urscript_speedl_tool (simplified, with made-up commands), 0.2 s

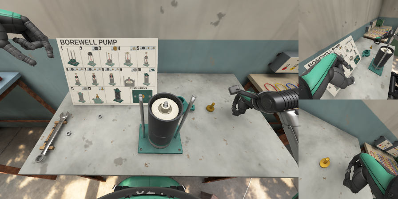R 372 423 286, 0 100 1, 43 -1 90, 5, tips 17 32 106, 18 60 108, 7 45 63, -10 43 56, -22 42 51. L -287 164 278, 45 84 -32, -58 0 -82, 16, tips 15 -25 124, 15 -69 125, 6 -43 74, -10 -40 66, -22 -39 60. Base. Head 0 45. Camera 473, 0 78 63, 100 0 0

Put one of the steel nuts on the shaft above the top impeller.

right: speedl(in_tool([-0.054, 0.019, -0.183, 0.00, 0.00, -0.67]), a=5)
right: rq_move(255)
right: set_thumb([0.000, 0.000, 0.000])
right: set_index([0.000, 0.000, 0.000])
right: set_middle([0.000, 0.000, 0.000])
right: set_ring([0.000, 0.000, 0.000])
right: set_little([0.000, 0.000, 0.000])
left: speedl(in_tool([0.000, 0.000, 0.000, 0.00, 0.00, 0.00]), a=5)
left: rq_move(211)
left: set_thumb([0.000, 0.000, 0.000])
left: set_index([0.000, 0.000, 0.000])
left: set_middle([0.000, 0.000, 0.000])
left: set_ring([0.000, 0.000, 0.000])
left: set_little([0.000, 0.000, 0.000])
set_base([0.000, 0.000, 0.00])
set_head([0.00, 0.00])
